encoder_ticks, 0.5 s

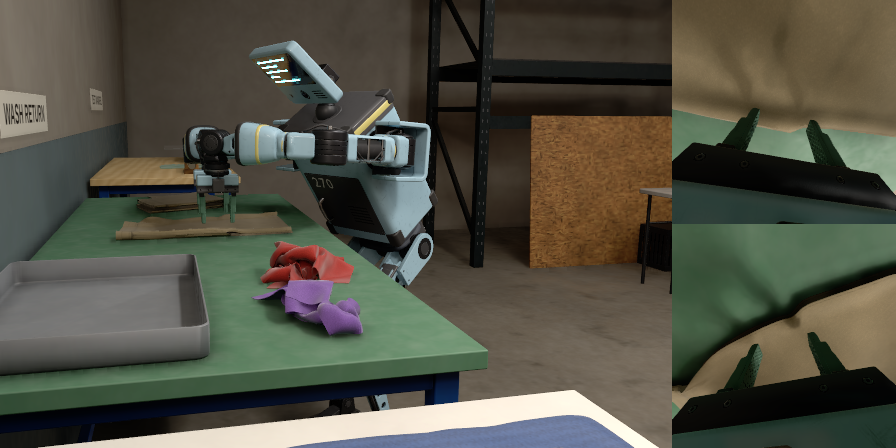R joints 120 34 -80 107 89 -98 12, 496 -130 44, 1 0 -100, -87 49 -1, 64. L joints 129 14 -91 73 -86 91 -60, 597 56 49, 0 -1 -100, -88 48 0, 66. Torso joints 290. Base. Camera 1576 1591 339, -67 -72 -17, -73 68 1
3416,2432,1137,3265,3055,933,2184,64,3511,2209,1013,2877,1071,3082,1365,66,290,0,0,2048

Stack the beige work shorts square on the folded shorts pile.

3423,2436,1115,3262,3061,950,2175,64,3515,2206,990,2880,1080,3061,1370,66,286,0,0,2048
